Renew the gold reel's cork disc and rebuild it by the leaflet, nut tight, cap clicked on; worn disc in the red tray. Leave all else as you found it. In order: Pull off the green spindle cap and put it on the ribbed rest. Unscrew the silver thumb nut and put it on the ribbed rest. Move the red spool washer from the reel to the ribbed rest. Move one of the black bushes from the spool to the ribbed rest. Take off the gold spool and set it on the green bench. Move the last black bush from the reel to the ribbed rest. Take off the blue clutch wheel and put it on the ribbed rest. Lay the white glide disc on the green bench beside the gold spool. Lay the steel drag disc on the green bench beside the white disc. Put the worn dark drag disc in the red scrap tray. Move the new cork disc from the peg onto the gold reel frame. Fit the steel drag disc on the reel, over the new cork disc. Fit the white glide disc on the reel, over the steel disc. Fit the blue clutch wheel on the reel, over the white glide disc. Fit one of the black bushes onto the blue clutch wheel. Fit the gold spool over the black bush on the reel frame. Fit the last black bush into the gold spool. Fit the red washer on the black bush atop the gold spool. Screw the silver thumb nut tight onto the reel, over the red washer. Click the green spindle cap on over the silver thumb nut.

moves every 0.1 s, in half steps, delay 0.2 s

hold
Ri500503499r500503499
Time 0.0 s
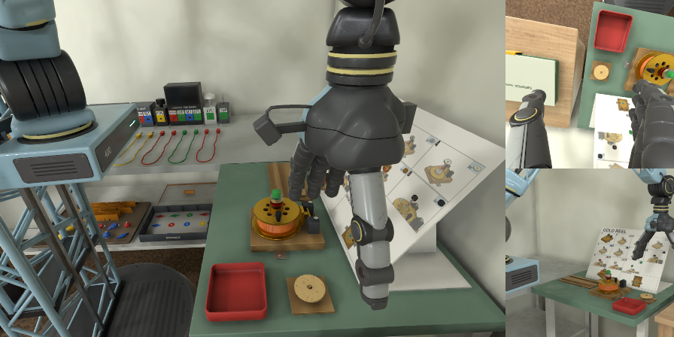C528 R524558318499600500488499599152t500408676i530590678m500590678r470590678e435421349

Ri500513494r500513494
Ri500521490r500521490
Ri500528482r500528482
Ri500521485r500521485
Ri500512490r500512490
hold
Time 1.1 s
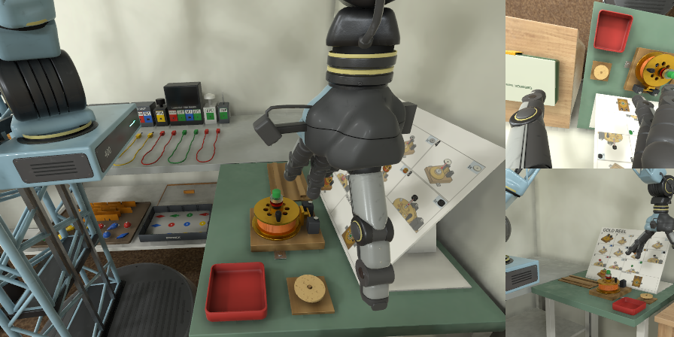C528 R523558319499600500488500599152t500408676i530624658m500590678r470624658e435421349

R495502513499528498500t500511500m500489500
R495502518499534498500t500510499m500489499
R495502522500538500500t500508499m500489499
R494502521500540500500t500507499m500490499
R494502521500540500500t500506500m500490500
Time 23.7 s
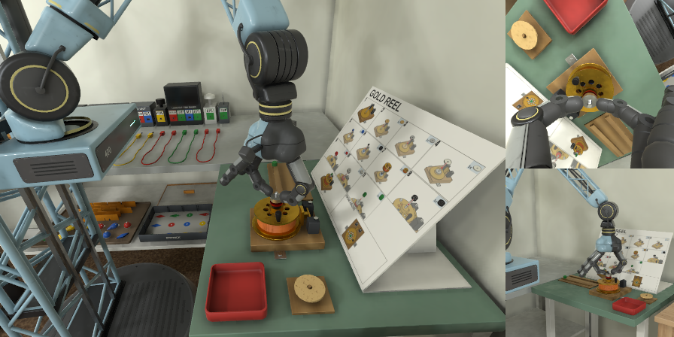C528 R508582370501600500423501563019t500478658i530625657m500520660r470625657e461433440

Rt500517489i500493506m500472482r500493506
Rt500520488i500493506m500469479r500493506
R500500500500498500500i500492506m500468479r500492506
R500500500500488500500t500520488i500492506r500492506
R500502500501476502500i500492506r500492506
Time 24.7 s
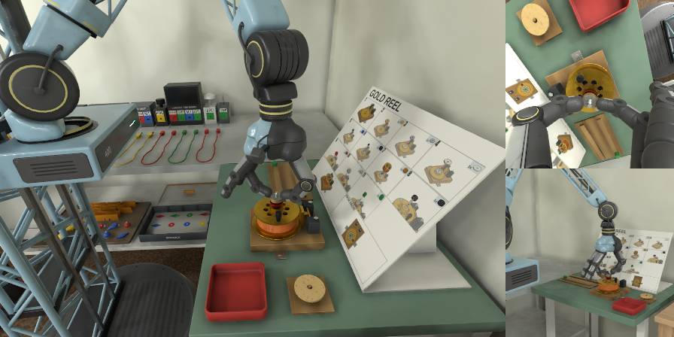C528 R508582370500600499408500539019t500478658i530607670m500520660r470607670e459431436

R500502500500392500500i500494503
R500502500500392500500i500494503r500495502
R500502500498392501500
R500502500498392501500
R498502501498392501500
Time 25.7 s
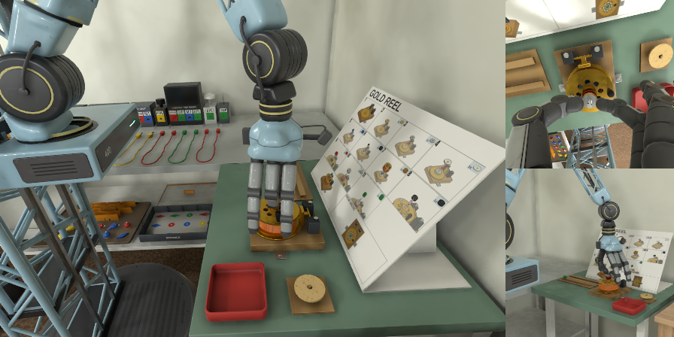C528 R508582370500600499498499400019t500478658i530595676m500520660r470596676e451418406

R499502498499388503500
R499502498498388501500
R499502498499388498500
R498502496500388500500
R498502496500388500500
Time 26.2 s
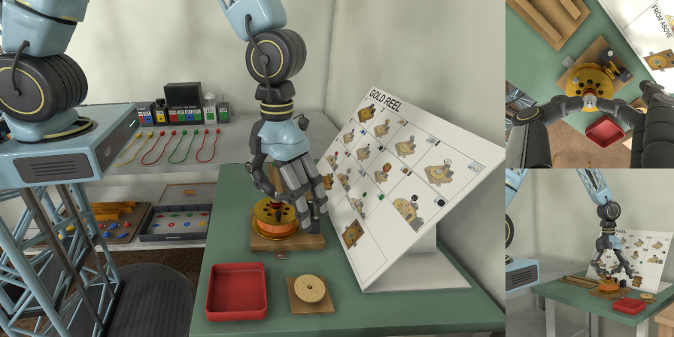C528 R508582370500600499582500443019t500478658i530595676m500520660r470596676e448416395

R498502496498388501500
R498502496500388500500
R499502498500388500500
R498502496500388500500
R498504496500388500500
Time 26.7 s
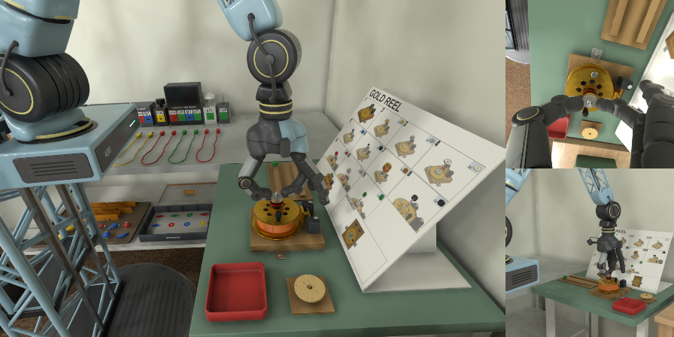C528 R508582370500600500592500538019t500478658i530595676m500520660r470596676e445416383

R499504498498388501500
R499504498498388501500
R499504498500388500500
R499504498501388502500
R499504498501388502500
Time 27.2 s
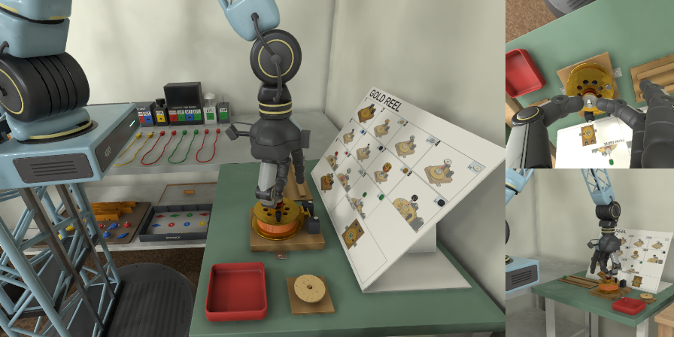C528 R508582370500600499518501598019t500478658i530595676m500520660r470596676e443417372

R499504498498388501500
R499504498500388500500
R499504498498390501500e493512454
R499504498499392503500
R499504498500408500500t500512493m500480489
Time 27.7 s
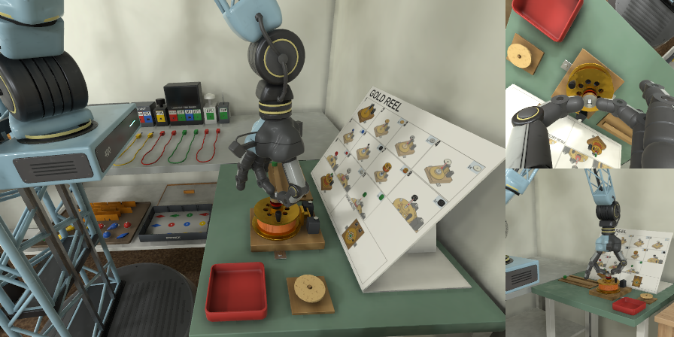C528 R508582370500600500428501569019t500478658i530595676m500520660r470596676e440419360

R499504498501436502500t500501499m500498499
R499504498500464500500t500499500m500500501
Rt500499500m500501500
Rt500498500m500501500
Rt500498500m500502500
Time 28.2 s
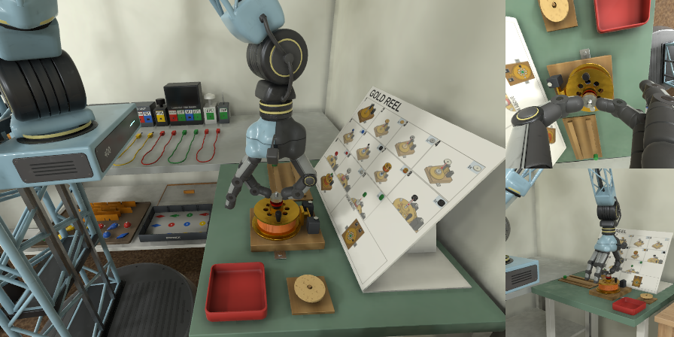C528 R508582370500600500401500515019t500478658i530595676m500520660r470596676e439421353

Rt500496500m500504500
R498500501500506500500
R498500501500538500500t500498500i500507497m500502500r500507497
R499500503500578500500i500517491m500499500r500518490
R501500502502602499500t500501500i500519489r500520488
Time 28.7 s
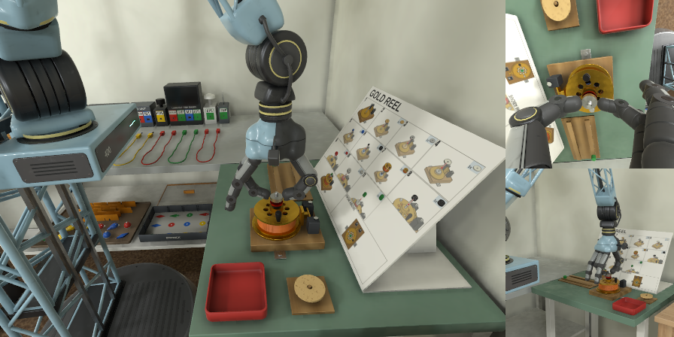C528 R508582370500600500402500519026t500474658i530595676m500524660r470596676e439421355

R501500502502610499500i500515490r500518488
R499500498500612500500i500511491r500513490
R500498500500612500500i500511491r500509493
R500500500500612500500r500506495
R500500500502612499500i500506495
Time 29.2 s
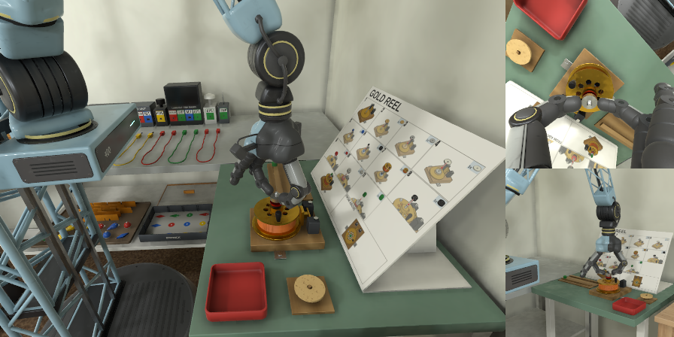C528 R508582370500600500447500585025t500475658i530615665m500523660r470618662e441418364

R500500500502612499500
R500498500500612500500r500501499
R500498500500610500500
R500500500500610500500
R500500500502612499500
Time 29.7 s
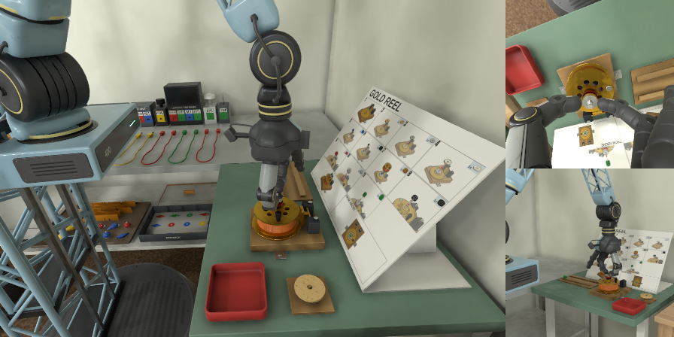C528 R508582370500600500551500586025t500475658i530624657m500523660r470624657e444416378

R500500500502612499500
R500500500502610499500
R500500500500610500500
R500498500500612500500
R500498500500612500500
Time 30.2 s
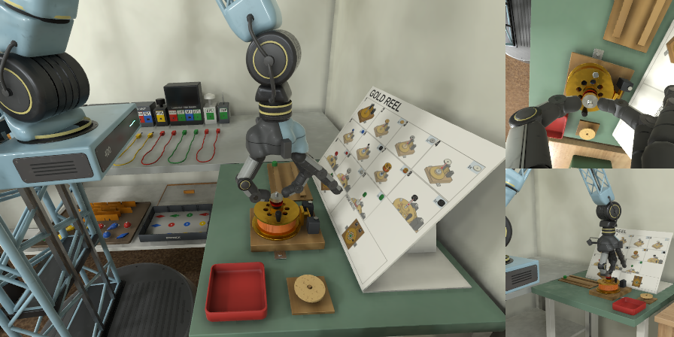C528 R508582370500600500599500515025t500475658i530624657m500523660r470624657e446416386

R500500500500612500500
R500502500500610500500
R501502502502610499500e512508552
R498500501502610499500
R500498500500612500500
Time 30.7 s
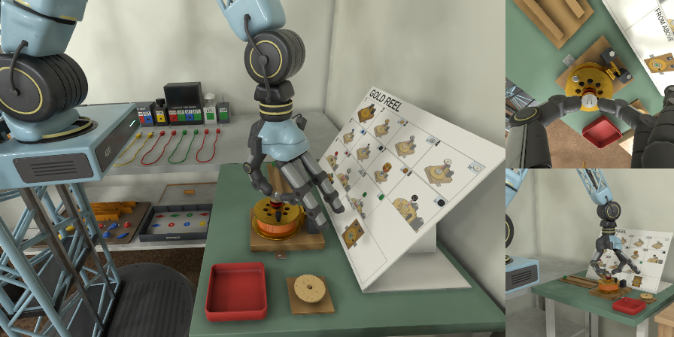C528 R508582370500600500559500419025t500475658i530624657m500523660r470625657e450417400

R500500500500612500500
R500500500500612500500
R500500500500610500500
R500500500500608500500
R501502502500606500500
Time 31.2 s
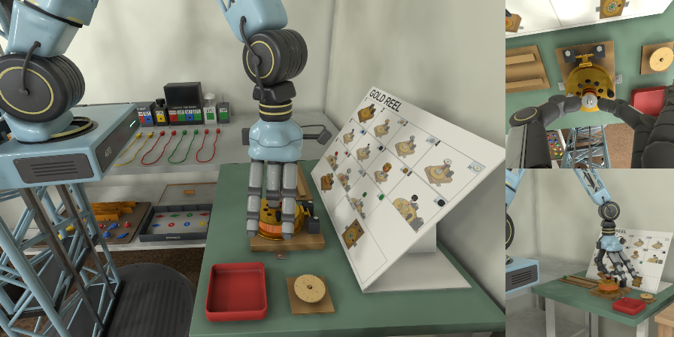C528 R508582370500600500464500407025t500475658i530624657m500523660r470625657e453420413

R500500500500606500500
R500500500500606500500
R500500500500606500500
R500500500500604500500
R500500500502604499500
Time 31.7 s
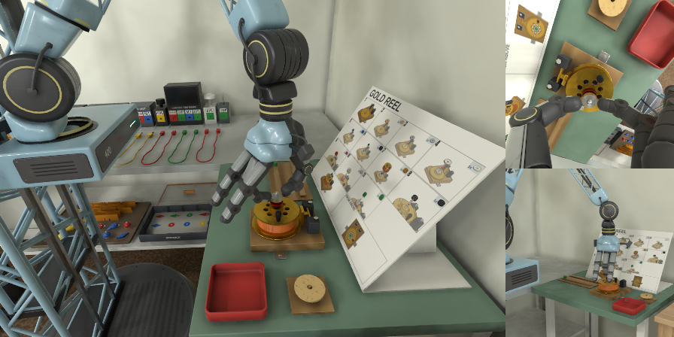C528 R508582370500600500406500466025t500475658i530624657m500523660r470625657e456424424

R500500500502602499500t500501500m500499500
R500500500500582500500t500504500m500496500
R500500500500552500500t500505500m500495500
R500500500500526500500t500505500m500495500
Rt500504500m500498500
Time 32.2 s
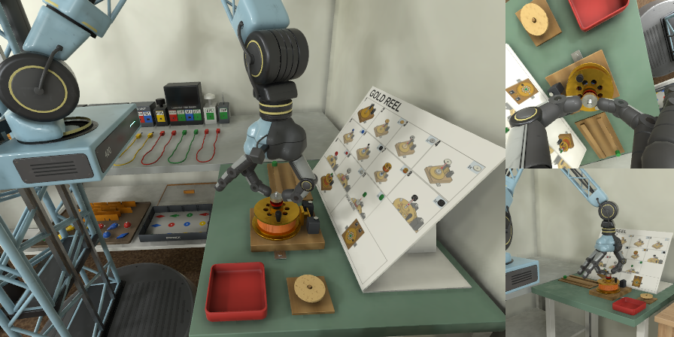C528 R508582370500600500416500555021t500476658i530624657m500521660r470625657e460432439

Rt500500499m500498499
Rt500503497i500496504m500491495r500496504
Rt500507495i500493506m500485492r500493506
R500502500500488500500t500509494i500493506m500482490r500493506
R499500498500452500500i500492506m500483491r500492506
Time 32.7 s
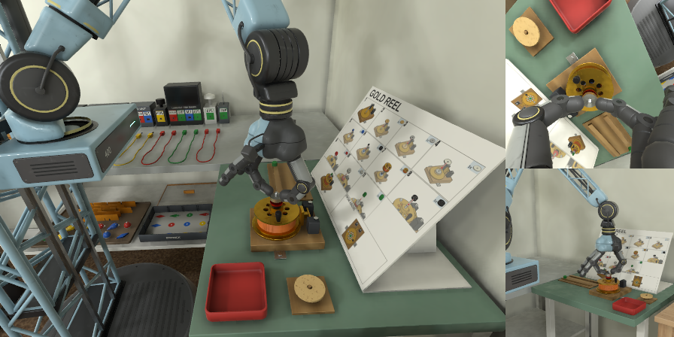C528 R508582370500600500420500561017t500478658i530623658m500519660r470624658e460433439

R499500498498416501500t500511495i500492506m500482491r500492506
R499500498498398501500t500511494i500492506r500492506
R500500500500394500500i500492505r500492505
R502502499500394500500i500492505r500492505
R502502499500392500500i500492505r500492505
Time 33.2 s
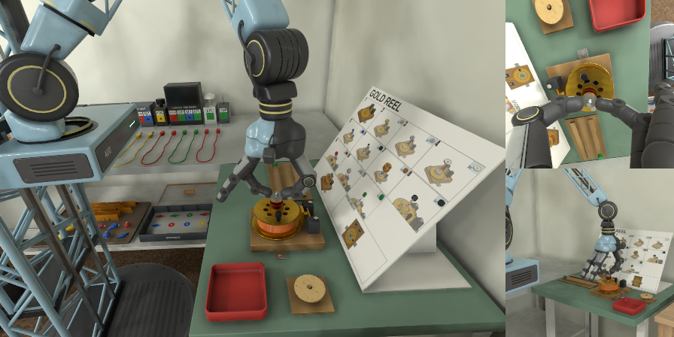C528 R508582370500600499401500516017t500478658i530612667m500519660r470613667e458428432

R502502499498392501500i500492505r500492505
R500502500500394500500
R500502500500394500500
R500502500500394500500
R500502500498392501500
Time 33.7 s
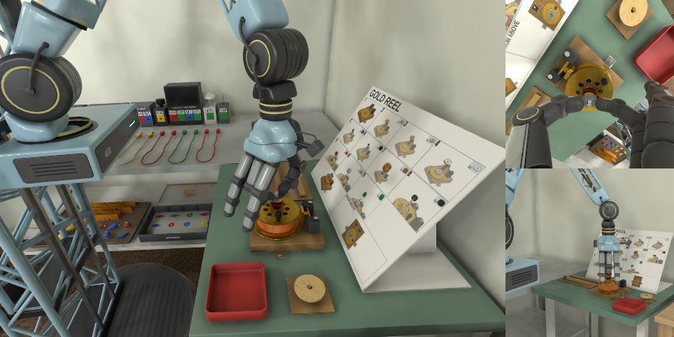C528 R508582370500600500436500423017t500478658i530601674m500519660r470601674e453421415

R500502500498390501500
R500502500500390500500
R500502500500388500500
R500502500500388500500
R498502501500388500500
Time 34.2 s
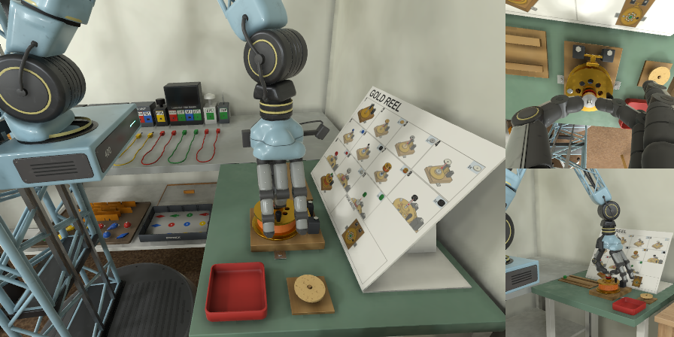C528 R508582370500600500518500402017t500478658i530600675m500519660r470600675e451418405

R498502501500388500500
R498502501498388501500
R498502501498388501500
R498502501500388500500
R497502499501388502500
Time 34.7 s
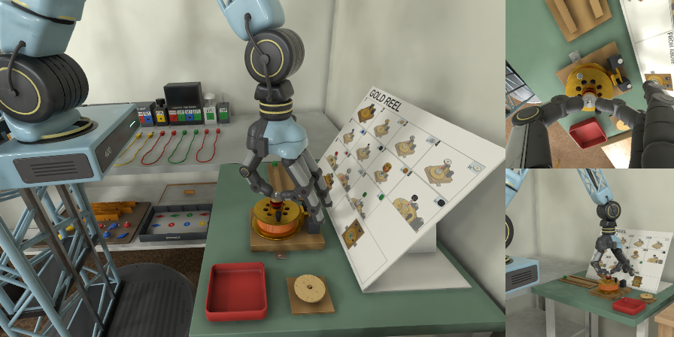C528 R508581370500600499596500470017t500478658i530600675m500519660r470600675e447416391

R497502499501390502500
R497502499498390501500
R497502499500388500500
R497502499498388501500
R497504499499388503500
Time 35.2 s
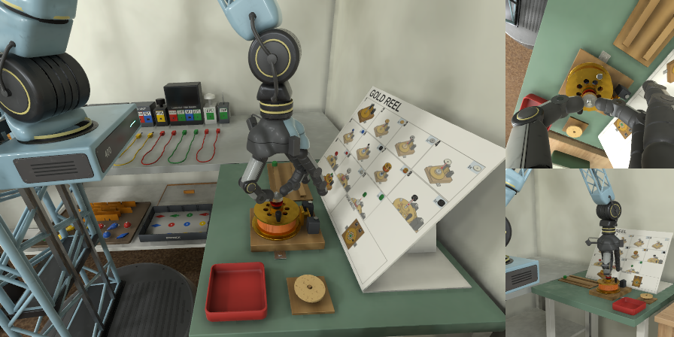C528 R508581370500600499577500563017t500478658i530600675m500519660r470600675e444416380

R497504499498388501500
R497504499501388502500
R497504499501388502500
R497504499501388502500
R497504499500388500500
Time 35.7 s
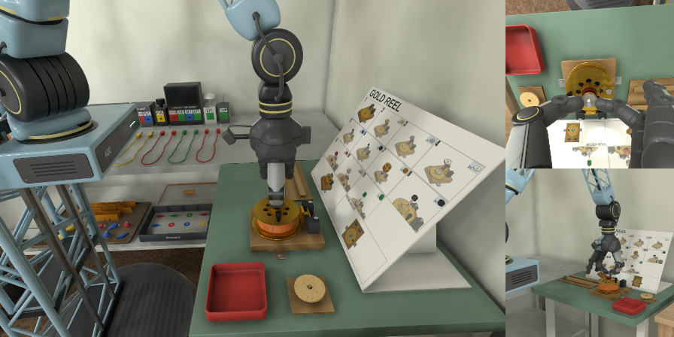C528 R508581370500600500489500599017t500478658i530600675m500519660r470600675e442417369

R497504499498390501500e493510459
R499504498498392501500
R499504498498396501500t500508496m500485493
R499504498500420500500t500503499m500494498
R499504498501450502500t500499500m500500501
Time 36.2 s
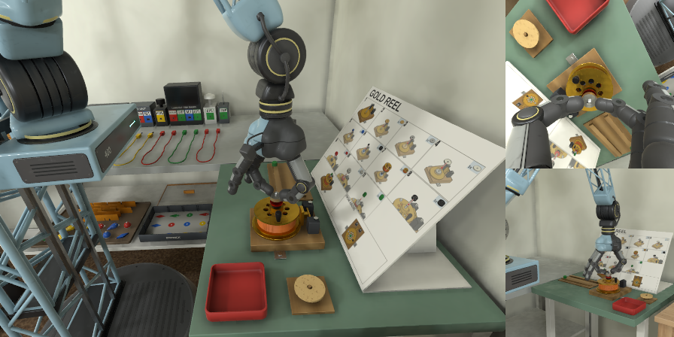C528 R508581370500600499411501546017t500478658i530600675m500519660r470600675e439420357

R499504498501478502500m500501500
Rt500499500
Rt500498500m500502500
Rt500496500m500504500
Rt500496500
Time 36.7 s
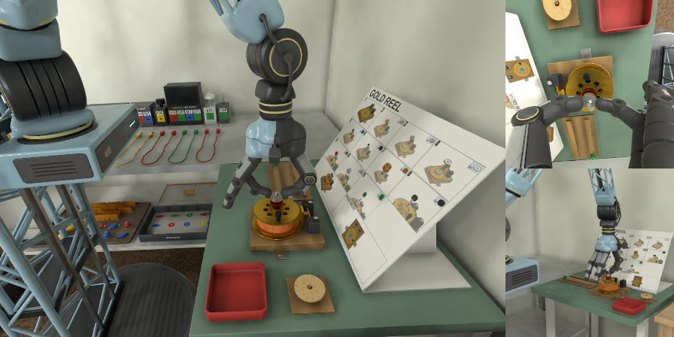C528 R508581370500600500401500515018t500478658i530600675m500519660r470600675e439421354

Ri500502499r500502499
R500500500500504500500t500499500i500513492r500513492
R500500500500538500500t500501500i500518488r500515491
R500500500500578500500i500518487r500514491
R501500502500604500500i500512491r500511491
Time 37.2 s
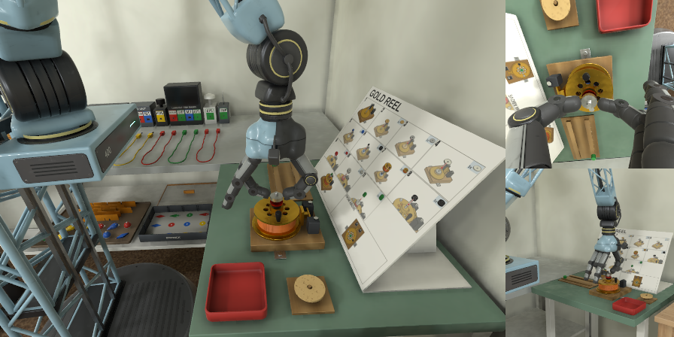C528 R508582370500600500402500519026t500474658i530606671m500523660r470606671e439421355

R501500502500610500500i500509493r500508494
R500500500500612500500r500508493
R500498500499612498500i500503497r500509492
R500500500499612498500r500505496
R500500500502610499500r500505496
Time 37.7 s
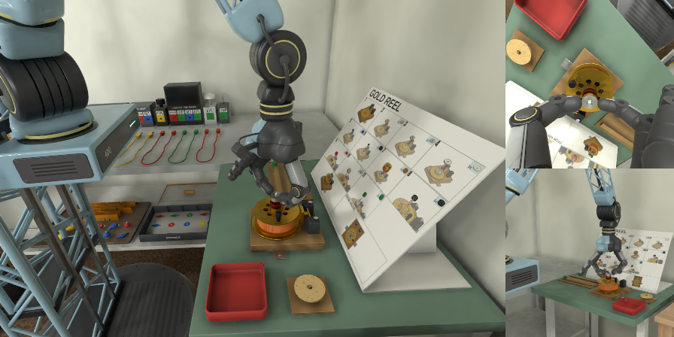C528 R508582370500600500455500590025t500475658i530624658m500523660r470620662e442418367

R500500500502610499500
R499498498500612500500r500502498
R498498501500612500500
R500500500500612500500r500502498
R500500500502610499500
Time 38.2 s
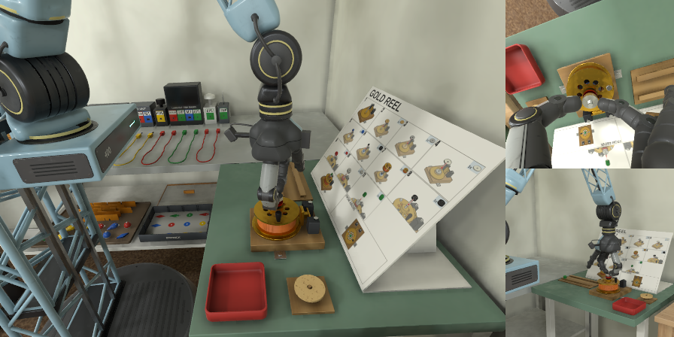C528 R508582370500600500542500591025t500475658i530624657m500523660r470623658e444416376

R500500500502610499500
R500498500500612500500
R500498500500612500500
R501500502500610500500m500499500
R498500501502610499500
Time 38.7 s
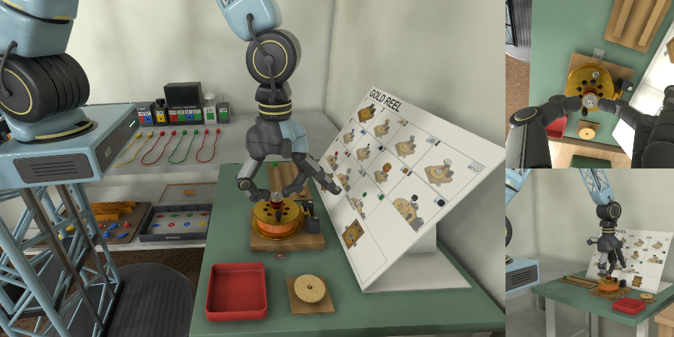C528 R508582370500600500600500505025t500475658i530624657m500523660r470623659e447416389

R500500500502612499500
R500500500500612500500e515506553
R500500500500610500500
R501500502500610500500
R500500500500612500500
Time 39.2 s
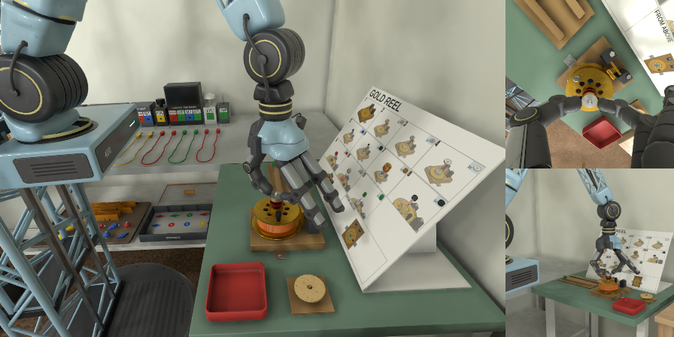C528 R508582370500600500566500425024t500475658i530624657m500522660r470623659e449417398

R500500500500612500500
R500502500500610500500
R500500500500610500500
R500500500500608500500
R500500500500606500500
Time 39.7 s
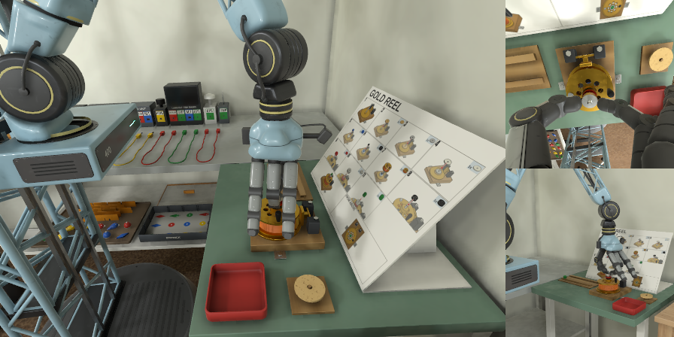C528 R508582370500600500474500403024t500475658i530624657m500522660r470623659e452419411

R500500500500606500500
R500500500500606500500
R501500502500606500500
R500500500500600500500t500502500m500498500r500502498
R500500500500576500500t500505500m500495500
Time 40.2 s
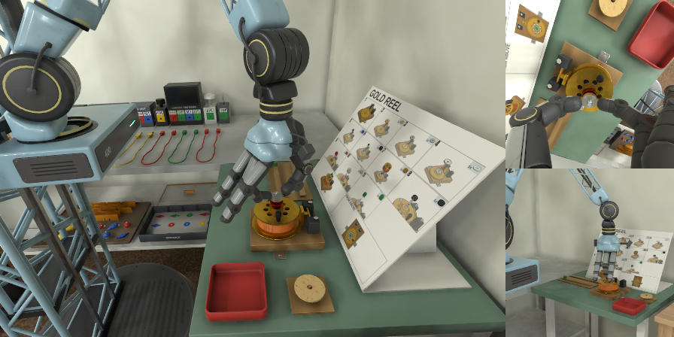C528 R508581370500600500403500475024t500475658i530624657m500522660r470623659e457426427

R500500500499546498500
R498500501500520500500t500504500m500495500
R500500500t500504500m500501500
R500502500500500500500t500502498i500498502m500494497r500501499
Rt500503497i500495505r500499501
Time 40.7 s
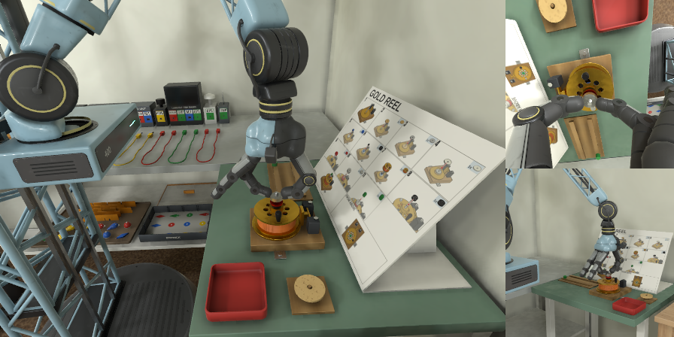C528 R508581370500600500403500523018t500478659i530624657m500519661r470622660e458428433

Rt500503497i500493506m500491496r500498502
R500502500500476500500t500504497i500492506r500497502
R500500500500436500500t500505497i500495504m500491496r500497503
R499500498500406500500i500494504m500490496r500497502
R502500499498394501500t500506497i500493505r500494504
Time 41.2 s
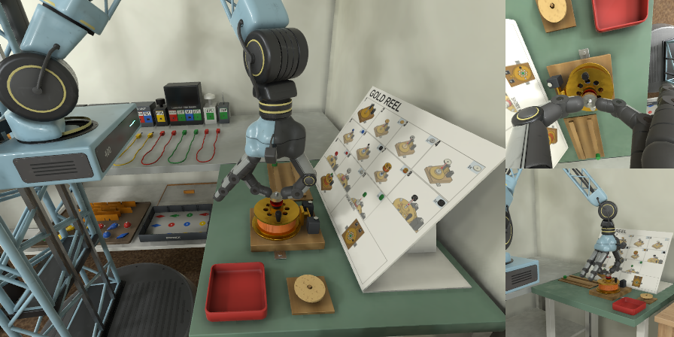C528 R508582370500600500402500518017t500478658i530618663m500519660r470619662e458428432

R502500499498394501500t500507497m500489496r500494504
R502500499500392500500i500493504m500488495r500493505
R502502499500392500500t500508496i500495503m500487494r500492505
R502502499500394500500i500495503r500493505
R502502499498394501500i500495503m500486493r500494503
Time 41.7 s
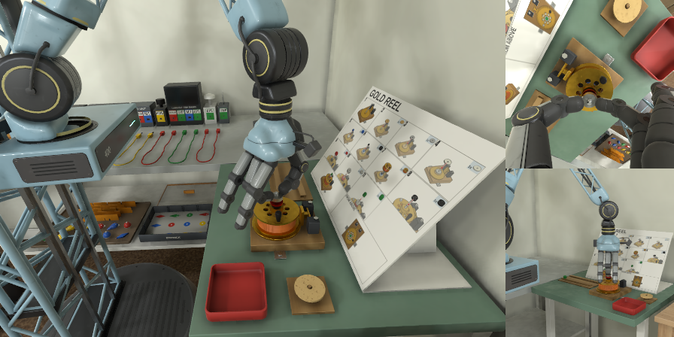C528 R508581370500600500431500427017t500478658i530608669m500519660r470611668e453421416

R500502500498392501500t500509495i500495503m500485492r500495503
R500502500500390500500
R500502500500390500500t500510495i500496502m500483492r500495502
R500502500500388500500i500496502m500483491r500495502
R500502500498388501500
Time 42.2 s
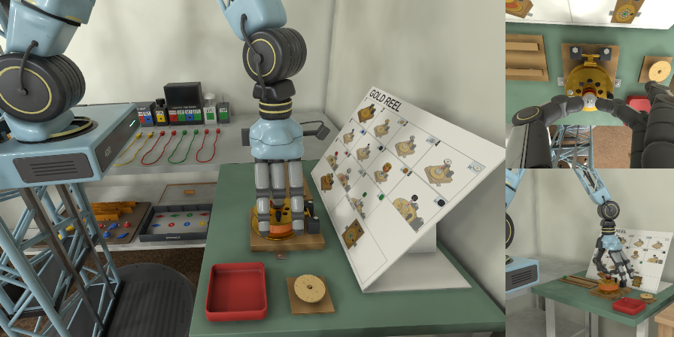C528 R508581370500600500520500402017t500479658i530602673m500519660r470603673e450417403

R500502500498388501500i500496502m500482491r500496502
R500502500498388501500
R500502500501388502500
R498502501501388502500t500510494i500498501r500498501
R498502501500388500500
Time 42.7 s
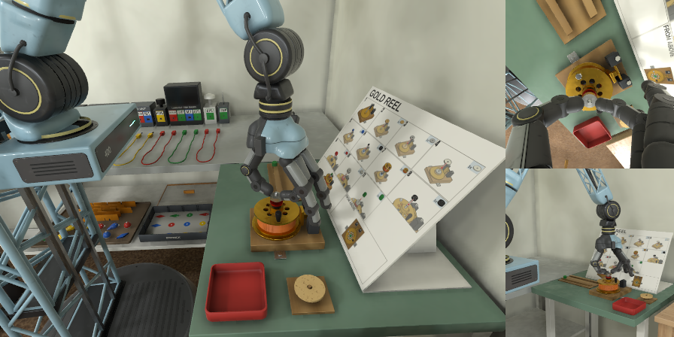C528 R508581370501600499589499454017t500479658i530597675m500519660r470597675e448416394

R498502501498388501500
R498502501498390501500
R498502501498390501500
R497502499501388502500
R497504499501388502500
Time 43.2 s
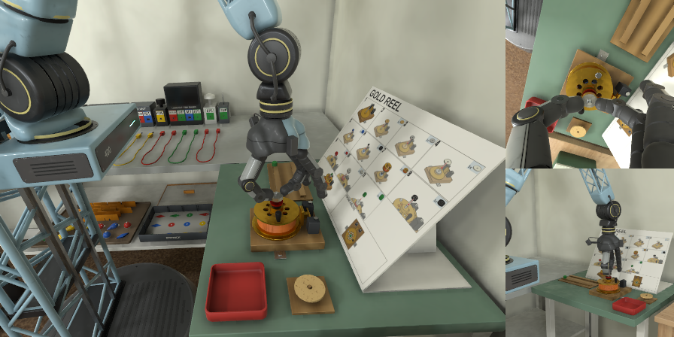C528 R508581370500600499582500557017t500478658i530596676m500519660r470595676e445416381

R497504499500388500500e493504463
R497504499498388501500
R497504499498388501500
R497504499498388501500
R497504499500390500500
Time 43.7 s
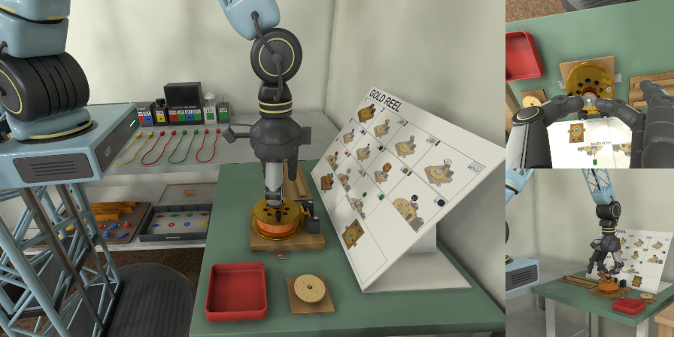C528 R508581370500600499496501600017t500478658i530596676m500519660r470595676e442417371

R497504499499390503500
R499502498499390503500
R499502498500392500500
R497500499500410500500
R499498498500438500500
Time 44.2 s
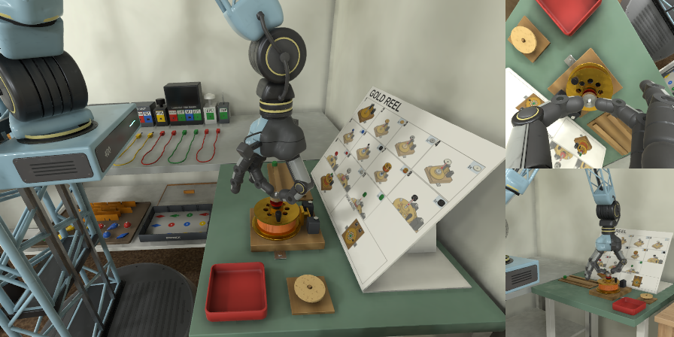C528 R508581370500600499415500552017t500478658i530596676m500519660r470595676e440419359

R500498500500468500500
R499500498500488500500
hold
hold
hold
